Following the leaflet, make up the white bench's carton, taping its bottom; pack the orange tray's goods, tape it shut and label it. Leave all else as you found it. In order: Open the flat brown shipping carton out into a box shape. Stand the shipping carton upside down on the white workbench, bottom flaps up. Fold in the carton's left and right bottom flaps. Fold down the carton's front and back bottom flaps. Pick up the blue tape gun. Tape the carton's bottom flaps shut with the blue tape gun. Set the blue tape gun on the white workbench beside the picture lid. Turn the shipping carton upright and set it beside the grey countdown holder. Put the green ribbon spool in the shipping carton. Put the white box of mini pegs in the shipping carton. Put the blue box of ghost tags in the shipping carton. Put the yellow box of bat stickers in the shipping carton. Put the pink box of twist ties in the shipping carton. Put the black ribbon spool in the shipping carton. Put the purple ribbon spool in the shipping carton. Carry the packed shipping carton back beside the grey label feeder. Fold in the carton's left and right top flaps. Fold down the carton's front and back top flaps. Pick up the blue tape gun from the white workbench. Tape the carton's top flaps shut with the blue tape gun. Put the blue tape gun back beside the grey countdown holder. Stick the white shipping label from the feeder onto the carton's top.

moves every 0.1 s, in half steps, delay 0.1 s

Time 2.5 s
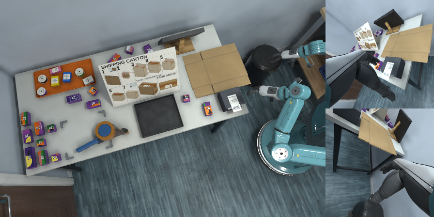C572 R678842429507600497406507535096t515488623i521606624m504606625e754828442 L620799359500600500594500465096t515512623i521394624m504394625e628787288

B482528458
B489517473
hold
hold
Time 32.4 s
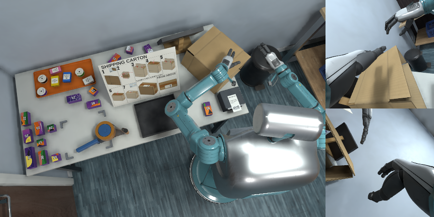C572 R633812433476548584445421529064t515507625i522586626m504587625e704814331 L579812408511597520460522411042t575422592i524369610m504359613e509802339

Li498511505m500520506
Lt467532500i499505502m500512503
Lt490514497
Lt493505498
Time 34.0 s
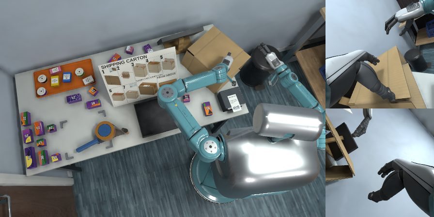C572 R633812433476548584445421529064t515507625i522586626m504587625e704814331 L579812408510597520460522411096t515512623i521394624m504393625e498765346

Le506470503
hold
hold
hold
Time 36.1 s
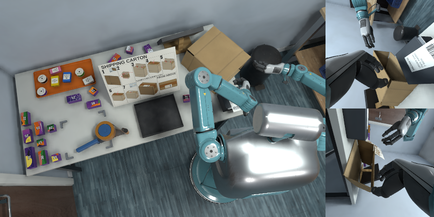C572 R629823419445545570417460461031t515524624i521570626m504570625e717786343 L588814379449572546429494430025t515473624i521434625m505432625e531743357

R484552504527478507500 L485544496504504534500t500505501i500495501m499498501
R481548510529480509500 L479550509502504532500e529536509
R478542515531484510500 L470556522500504532500e505556509
R476536517529486509500 L463558529500504530500m500499500e491564507
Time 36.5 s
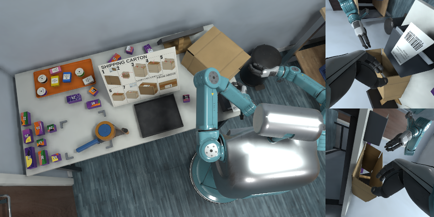C572 R625834420431527568428466440031t515524624i521570626m504570625e708797346 L584823379434557549430478432029t516475624i521431625m504431626e541747359

R483522512519492506500 L472538521500504518500e488542503
L491514507501502506500e496518500
L500500500
hold
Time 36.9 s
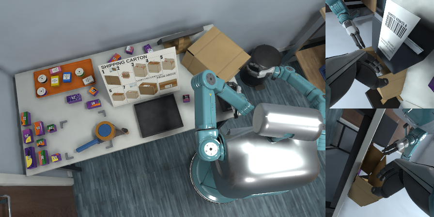C572 R622837422427516567432470433031t515524624i521570626m504570625e699803350 L579829383429549551432470433031t515476624i521430625m504430625e539756360

hold
hold
R478504521496500502500 L480514519496500502500e470522500
R457510541495500505500 L460528535495500505500e441542497
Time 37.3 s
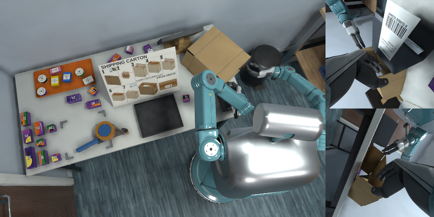C572 R622837422427516567432470433031t515524624i521570626m504570625e699803350 L579829383429549551432470433031t515476624i521430625m504430625e539756360

R445512549 L448536538e433552492
R455510542 L455530532e438550487
R475506523 L474516517e461532491
hold
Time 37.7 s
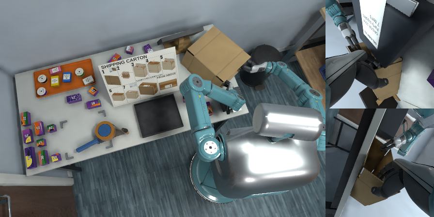C572 R612839431427516566433467434031t515524624i521570626m504570625e684804357 L569836390428549549433467434031t515476624i521430625m504430625e526766358

hold
L502500500
hold
hold
Rt500504500i500494500m500495500 Lt500495500i500505500m500505500
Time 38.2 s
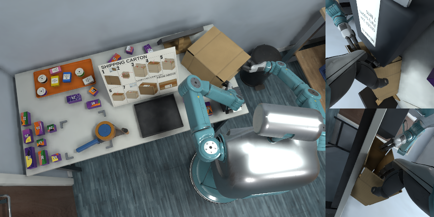C572 R612839432427517566433467434031t515524624i521570626m504570625e682804358 L569836390428549549432468434031t515476624i521430625m504430625e524767358

hold
Ri500494500m500495500 Lt500495500i500506500m500505500
Rt500503500i500494500m500495500 Lt500496500i500506500m500505500
Rt500503500i500494500m500495500 Lt500496500i500506500m500505500
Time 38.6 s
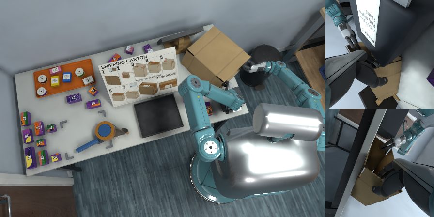C572 R612839432427517566433467434022t515528624i521564626m504565625e682804358 L569836390428549549432467434021t516471624i521435626m504435625e524767358

Rt500503500i500494500m500495500 Li500506500m500505500
Rt500503500i500493499m500495500 Lt499496500i500506500m500506500
Rt500504500i500494499m500495500 Lt499496500i500506500m500506500
Ri500494500m500495500 Lt500496500i500506500m500506500
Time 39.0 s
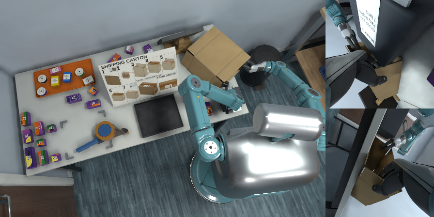C572 R612839432427517566433467434012t515531624i521556625m504559625e682804358 L569836390428549549432467434010t515467624i521442626m504441626e524767358

Rt500504500i500496500m500495500 Lt500496500i500507499m500506499
Rt500504500i500501500m500495500 Lt500495500m500501499
Rt500504500m500495500 Li500502499
Rt500504501 Lt500496499i500503499m500503499
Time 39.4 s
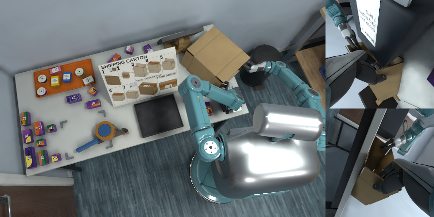C572 R612839432427517566433467434003t516536624i521554626m504553626e682804358 L569836390428549549432468434001t515463625i521448626m504445625e524767358

Rt499504500m500499499 Lt501488495i499510496m501507498
Rt500505499i499496499m500497499 Lt502479491i499517493m501510496
Rt501513494i499490496m501494496 Lt503476489i498518492m501510495
Rt503521490i499484493m501490495 Lt503476489
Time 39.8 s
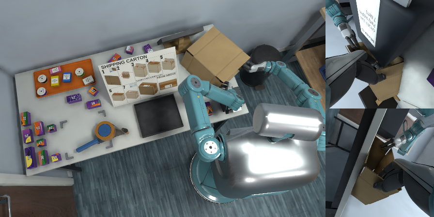C572 R612839432427517566433467434000t515538625i521554625m504553626e682804358 L569836390428549550432468434000t516462624i525450625m505447625e524767358

Rt503523489i499484493m501489494 Lt502475489
R500500500t502523490
hold
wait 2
R502488500498502496500 L498486502496500498500e483502496
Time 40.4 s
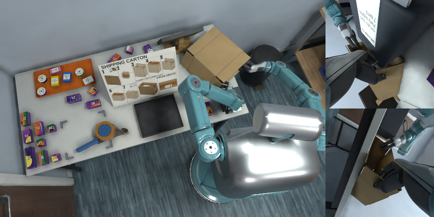C572 R611839432427516566433467434000t517539624i524552625m504551625e682804358 L569836390428549550432468434000t516462624i524450625m505447625e524767358

R502472500493504495500 L496470502493502495500e463500490
R504450498489506489500 L493452507489506489500
R505436495484508486500 L487438510484510486500t504475489i495517492
R505422493480510482500 L486424514480510482500
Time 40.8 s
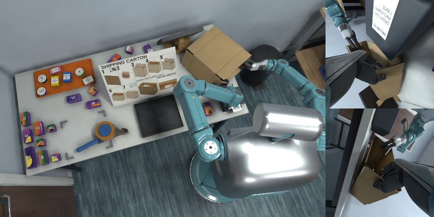C572 R612832431430525567429467438000t517539624i524552625m504551625e689801357 L568829391433556548429467438000t515462624i524450625m505447625e518766356

R503412494477510479500 L486418514478508481500
R503410490473510477500 L483416512473510479500
R502414486471510477500 L483418508471512477500
R496420482469512480500 L479422507471512477500e447456460
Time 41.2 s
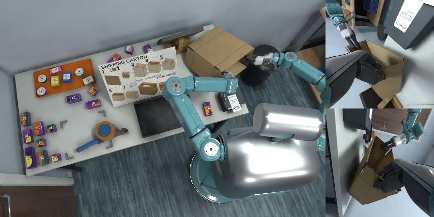C572 R613816429441547566419469450000t517539624i524552625m504551625e703785358 L565812394446573541419468450000t515462624i522450625m505447625e504754350

R492424481469512480500 L474428505469510480500
R485428478469512478500 L468432504469510480500
R481430478467512478500e475368513 L464438504467512480500
R475436477467512480500e463374509 L460444503467512480500
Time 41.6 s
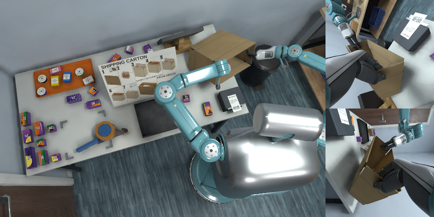C572 R611801424456569557411473464000t517539624i524552625m504551625e705760361 L560797394462588527411473464000t515462624i522450625m505447625e494747342

R475442477468512482500e452384502 L460448503468512482500
R473446477468512482500e444398501 L460454501468512482500
R471452477466512482500 L460460501466512482500
R469458478466512482500 L460466499466512484500
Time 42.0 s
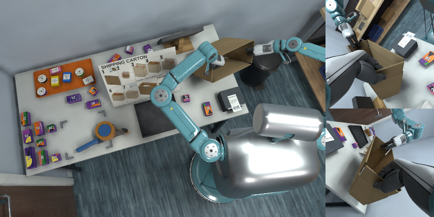C572 R606789419471586542405479478000t517539624i524552625m504551625e696736362 L552787394477597507405479478000t515462624i522450625m505447625e491747338

R471466479466510484500 L462472499466512484500t506475489
R471472479466510484500 L462480501466510486500
R472478481466510484500e444476505 L464488502466510486500
R474484485466506486500e447496514 L468492502466508486500e527498521
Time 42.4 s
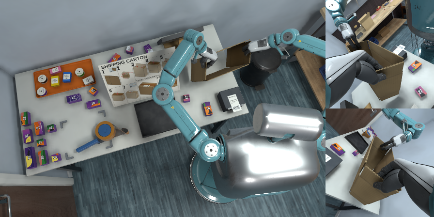C572 R600783413485597520401487490000t517539624i524552625m504551625e683723362 L545782393489598484401487490000t516461624i522450625m505447625e493748341

R477492491466504486500e452514520 L474498501466504488500
R483500494466504486500t502524489i496485493m500491496e453524524 L480504500467502490500
R487504495468502488500 L484510500469502490500
R492506499473502491500 L490512503473502491500
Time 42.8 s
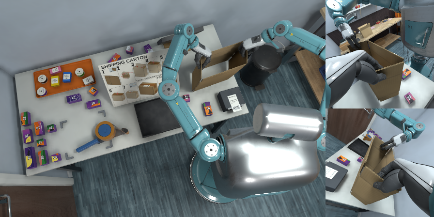C572 R596782410496600495400496496000t516539624i522552625m504551625e672725365 L540781392498592460400496496000t516461624i522450625m505447625e499750346

R496508498479502492500 L494514503479502492500
R498516500487502495500 L498516500488502497500
R500518500 L498518500
R500518500 L498518500
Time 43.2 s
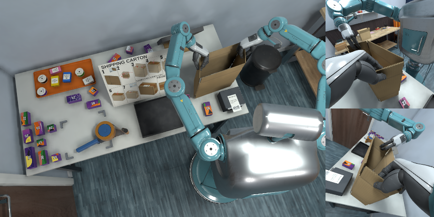C572 R595784410500598482400500498000t516539624i521552625m503551626e665729368 L539784392501586448400500497000t516461624i522450625m505447625e505753350

R502512500 L500514500500500500500
R500508500i499485493m502490494 L500508500
hold
hold
